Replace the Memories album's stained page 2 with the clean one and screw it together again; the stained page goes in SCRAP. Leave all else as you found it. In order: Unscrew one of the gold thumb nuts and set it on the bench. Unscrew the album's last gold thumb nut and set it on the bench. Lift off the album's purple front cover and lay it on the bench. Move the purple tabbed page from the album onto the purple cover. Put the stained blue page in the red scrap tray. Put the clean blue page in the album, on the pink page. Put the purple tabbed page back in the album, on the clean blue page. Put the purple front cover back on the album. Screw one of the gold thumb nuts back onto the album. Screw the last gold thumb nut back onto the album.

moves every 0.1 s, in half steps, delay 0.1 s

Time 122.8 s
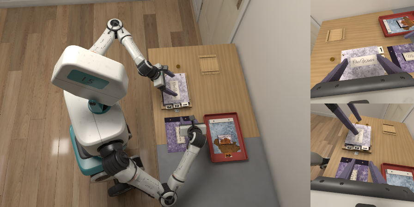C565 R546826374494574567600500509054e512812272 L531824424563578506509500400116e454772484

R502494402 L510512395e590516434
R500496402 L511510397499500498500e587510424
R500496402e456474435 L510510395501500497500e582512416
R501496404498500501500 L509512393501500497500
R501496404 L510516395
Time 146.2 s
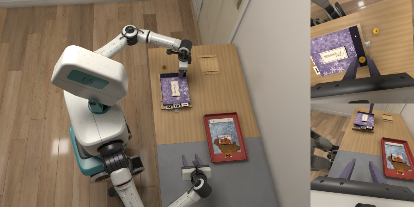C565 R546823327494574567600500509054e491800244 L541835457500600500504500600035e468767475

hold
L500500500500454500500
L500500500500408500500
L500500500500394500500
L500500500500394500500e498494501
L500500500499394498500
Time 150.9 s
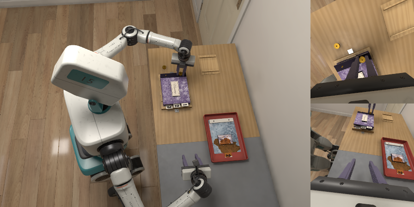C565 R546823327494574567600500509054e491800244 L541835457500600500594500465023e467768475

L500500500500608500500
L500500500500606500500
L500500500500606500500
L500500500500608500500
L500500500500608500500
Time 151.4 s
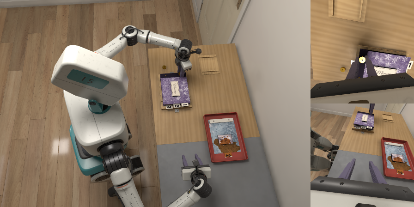C565 R546823327494574567600500509054e491800244 L541835457500600500518500402023e468768475

L500500500500608500500
L500500500500608500500
L498500501500606500500
L498500501500606500500
L500500500500608500500
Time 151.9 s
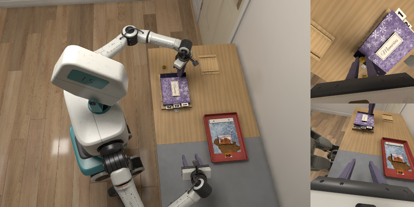C565 R546823327494574567600500509054e491800244 L541835457500600500425500434023e468768475

L501500502500608500500
L501500502500608500500
L501500502500608500500
L501500502500606500500
L501500502500606500500
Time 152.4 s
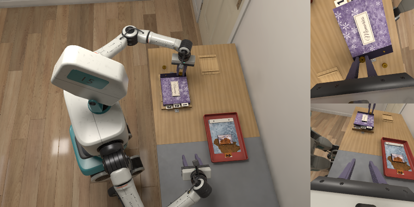C565 R546823327494574567600500509054e491800244 L541835457500600500405500530023e468768475

L501500502500608500500
L501500502499608498500
L501500502499606498500
L501500502500606500500
L501500502500600500512
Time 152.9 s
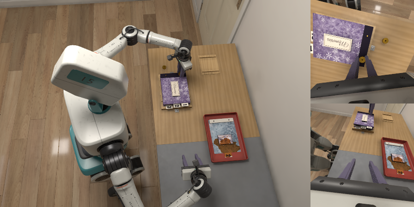C565 R546823327494574567600500509054e491800244 L541835457500600500476500597023e468768475

L501500502500562500500
L501500502500522500500
hold
hold
hold
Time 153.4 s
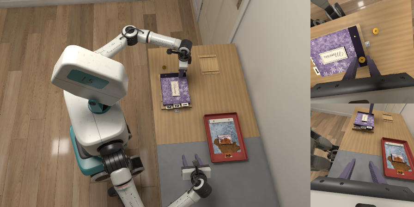C565 R546823327494574567600500509054e491800244 L541835458500600500505500600035e468768475

hold
hold
Re502500499 L499500498500454500500e498492501
L499500498500408500500
L500500500500394500500
L500500500500394500500
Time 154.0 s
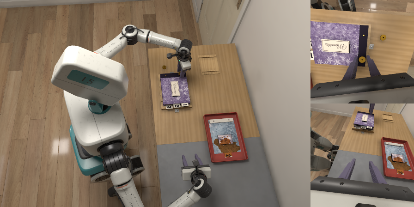C565 R546823327494574567600500509054e491800244 L541835457500600500452500588035e468767475

L500500500500392500500
L500500500500392500500
L500502500500394500500
L500500500500394500500
L500500500500392500500
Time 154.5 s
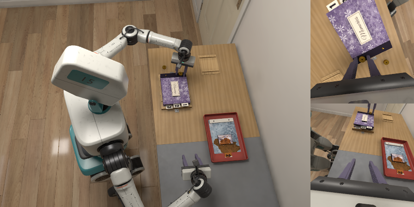C565 R546823327494574567600500509054e491800244 L541835458500600500400500504035e468767475

L500500500500392500500
L500500500500394500500
L500500500500394500500
L500500500500392500500
L500500500500392500500
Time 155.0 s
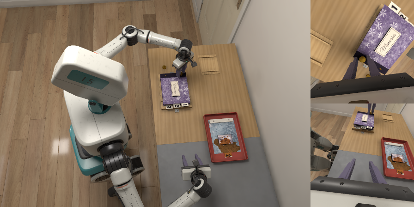C565 R546823327494574567600500509054e491800244 L541835457500600500445500416035e468768475

L500500500500392500500
L500500500502394499500
L500500500502394499500
L500500500500392500500e498494501
L500500500500392500500
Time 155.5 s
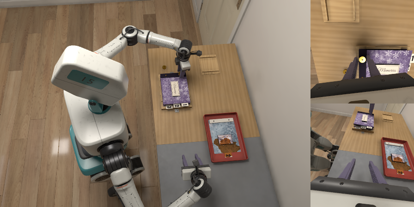C565 R546823327494574567600500509054e491800244 L541836457500600500544500410035e468768475

L500500500500394500500
L500500500500394500500
L500500500500392500500
L500500500500392500500
L500500500500394500500
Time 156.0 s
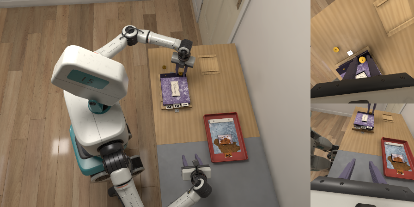C565 R546823327494574567600500509054e491800244 L541836457500600500600500491035e468768475

L500500500500394500500
L500500500500392500500
L500500500500392500500
L500500500500400500500
L500500500500438500500
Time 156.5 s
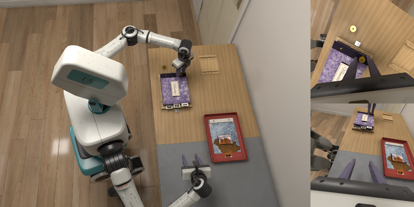C565 R546823327494574567600500509054e491800244 L541835458500600500561500579035e467768475

hold
hold
L499500498500500500465
hold
L500500500
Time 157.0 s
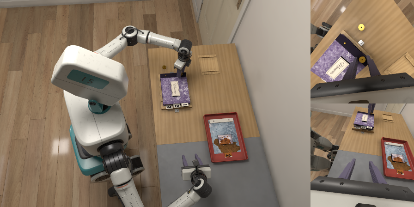C565 R546823327494574567600500509054e491800244 L541835457500600500553500585028e467769475

hold
L500500500500508500500
L500500500500546500500
L500500500500586500500
L500500500500604500500
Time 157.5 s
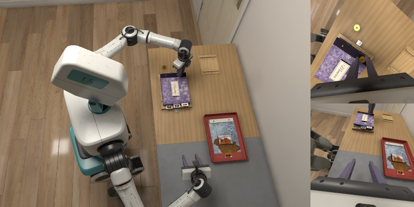C565 R546823327494574567600500509054e491800244 L541835457500600500579500562025e467768475

L500500500500608500500
L500500500500608500500
L500500500500606500500
L500500500500606500500
L500500500500608500500
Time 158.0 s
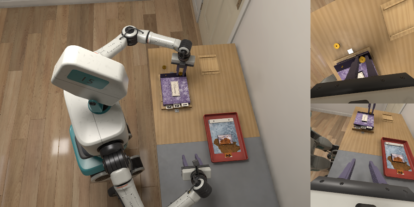C565 R546823327494574567600500509054e491800244 L541835457500600500594500465025e467768475

L500500500500608500500
L500500500500606500500
L500500500500606500500
L500500500500608500500
L500500500502608499500
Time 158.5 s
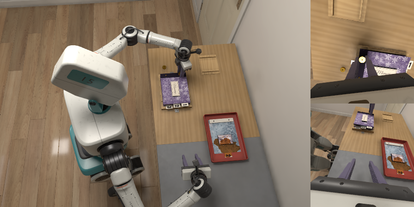C565 R546823327494574567600500509054e491800244 L541835457500600500518500402025e468768475

L500500500502606499500
L500500500500606500500
L500500500500608500500e500494500
L500500500500608500500
L500500500500606500500
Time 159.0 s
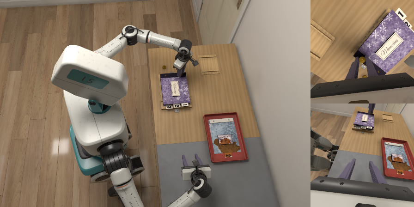C565 R546823327494574567600500509054e491799244 L541835457500600500425500434025e467767475

L501500502500606500500
L501500502500608500500
L501500502500608500500
L501500502502606499500
L501500502502606499500
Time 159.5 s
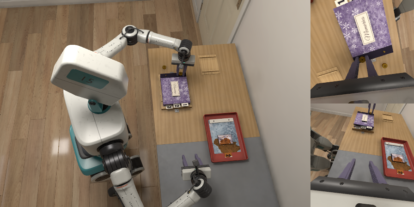C565 R546823327494574567600500509054e491800244 L541836457500600500404500529025e468767475

L501500502500608500500
L501500502500608500500
L501500502502606499500
L501500502502606499500
L501500502500600500510
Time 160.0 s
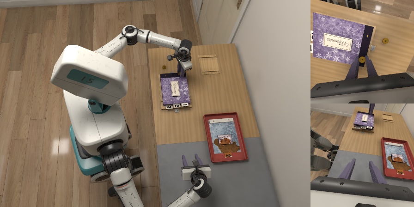C565 R546823327494574567600500509054e491800244 L541836457500600500476500597025e468767475

L501500502500562500500
hold
hold
L499502498500500500500
hold
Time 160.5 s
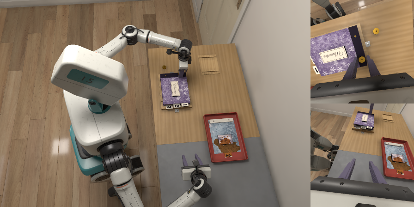C565 R546823327494574567600500509054e491800244 L541836457500600500503500600035e468767475

L500500500
hold
hold
L499500498500456500500
L500500500500412500500
L500500500500400500500
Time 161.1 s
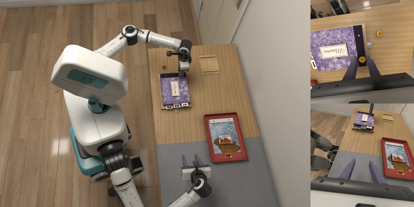C565 R546823327494574567600500509054e491800244 L541836457500600500470500596035e468767475

L500500500500398500500
L500500500500398500500
L500500500500398500500e498496501
L500500500500398500500
L500500500500398500500
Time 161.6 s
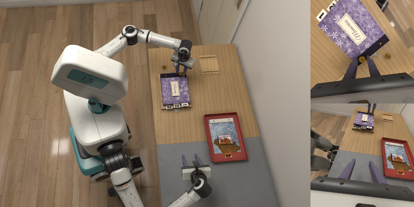C565 R546823327494574567600500509054e491800244 L541836458500600500404500529035e468767475

L500500500500398500500
L500500500500398500500
L500500500499398498500
L500500500499398498500
L500500500500398500500
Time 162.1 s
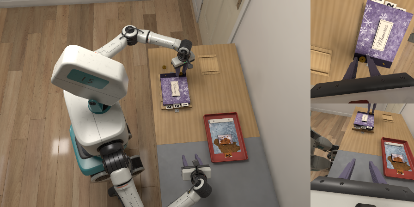C565 R546823327494574567600500509054e491800244 L541836457500600500423500437035e467768475

L500500500500398500500
L500500500500398500500
L500500500500398500500e498494501
L499500498500398500500
L500500500500398500500
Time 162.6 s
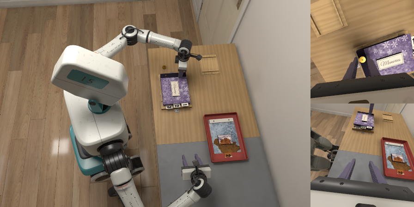C565 R546824327494574567600500509054e491800244 L541836457500600500510500400035e468767475

L500500500500398500500
L500500500500398500500
L500500500500398500500
L500500500500396500500
L500500500500396500500
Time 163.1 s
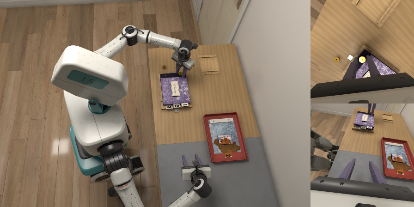C565 R546823327494574567600500509054e491800244 L541836457500600500588500453035e468768475

L500500500500406500500
L500500500500442500500
L500500500500480500500
hold
L500500500500500500465
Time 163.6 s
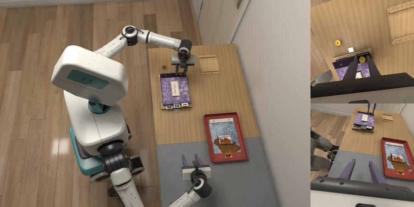C565 R546823327494574567600500509054e491800244 L541836457500600500600500497035e468768475

hold
hold
hold
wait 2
L500500500500508500500
L500500500500546500500
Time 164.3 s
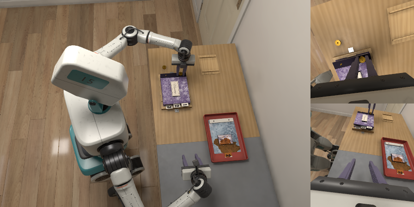C565 R546823327494574567600500509054e491800244 L541836457500600500600500497025e468768475

L500500500500584500500
L500500500500600500500
L500500500500604500500
L500500500500604500500
L500500500500604500500
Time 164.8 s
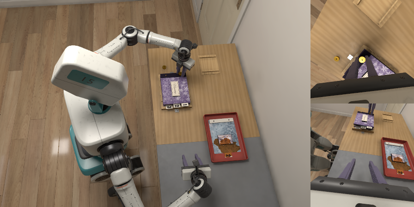C565 R546823327494574567600500509054e491800244 L541836457500600500565500424025e468768475

L500500500500604500500
L500500500500604500500
L500500500500604500500
L500500500500604500500
L500500500500606500500
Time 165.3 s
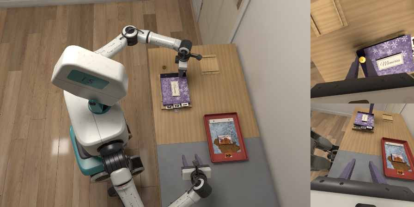C565 R546823327494574567600500509054e491800244 L541836457500600500472500404025e468768475

L500500500500606500500
L500500500500604500500
L500500500500604500500
L500500500500604500500
L501500502500604500500
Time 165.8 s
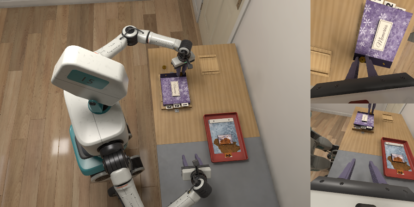C565 R546823327494574567600500509054e491800244 L541836457500600500404500473025e468768475

L501500502500604500500
L500500500500598500500
L500500500500562500500
hold
hold
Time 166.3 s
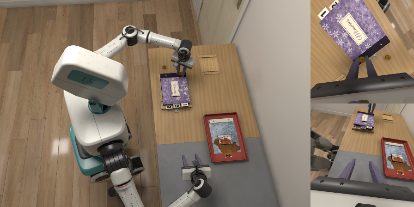C565 R546823327494574567600500509054e491800244 L541836457500600500411500546023e468768475

hold
L500500500500502500519
hold
hold
hold
hold
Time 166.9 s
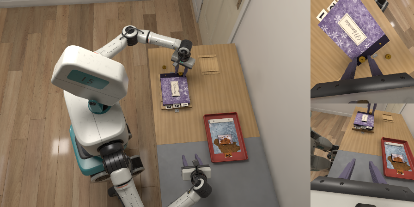C565 R546823327494574567600500509054e491800244 L541836457500600500412500547042e468768475

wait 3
L492478506500484500506e493482508
L482460514500466500500
L461468532500462500500
L439486551500462500500
L427496559500462500500
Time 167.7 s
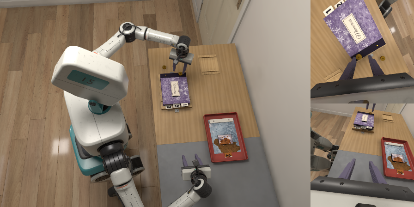C565 R546823326494574567600500509054e491800244 L534830463500600500403500525048e459764482

L428502556500462500500
L434522551498462501500
L447540544498462501500
L467546527501464502500
L487540509501466502500
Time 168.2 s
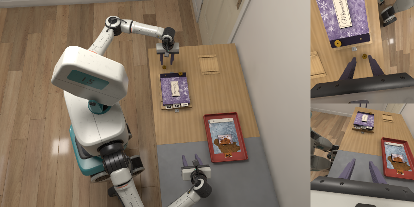C565 R546823327494574567600500509054e491800244 L517835477501600500401501488048e442767490

L498524501500478500500
L501508502
hold
hold
L500518500500484500496
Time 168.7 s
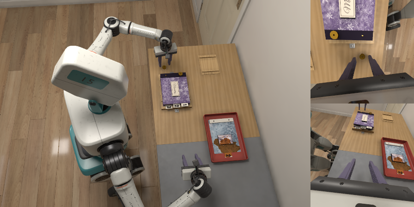C565 R546823327494574567600500509054e491800244 L516840477500600500403500476048e442769490

L499536498500468500500
L499538498500462500500
L502530499500466500500
L502516499500480500500
hold
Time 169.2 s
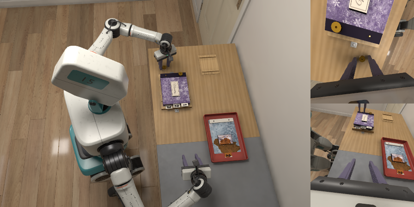C565 R546823327494574567600500509054e491800244 L516847477500600500413500450044e443772490

hold
L498500501500500500460
L500500500500500500460
L500500500500500500475
hold
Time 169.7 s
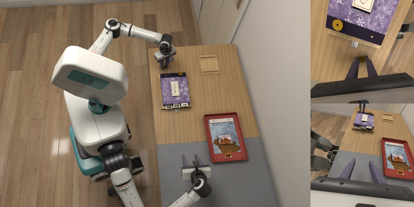C565 R546823327494574567600500509054e491800244 L516848477500600500414500449025e443772490

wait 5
L500500500500454500500
L500500500500408500500
L500500500500392500500e500496500
L500496500500396500500
L500476500500424500500
